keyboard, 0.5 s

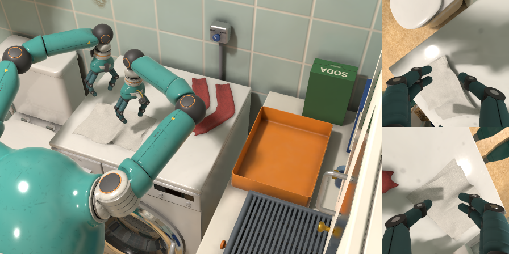R -246 1247 1247, -14 98 -12, -82 -18 -54, 50, tips 0 -34 145, 12 33 146, -12 33 147. L -371 1242 1388, -16 98 -12, 82 20 53, 50, tips 0 34 146, 12 -33 147, -12 -33 147. Base. Camera 2181, -2 72 69, 100 3 0

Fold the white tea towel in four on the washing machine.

R> a97 f11 w6 i4 e32 l6 L> a6 f9 s10 e32 l7
